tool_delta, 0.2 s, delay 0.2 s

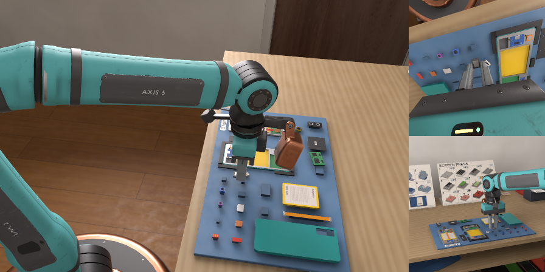R 96 620 625, 0 100 0, 15 0 99, 17. Camera 666, 1 64 77, 100 -2 0

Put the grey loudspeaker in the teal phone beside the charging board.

R521562507500500500498
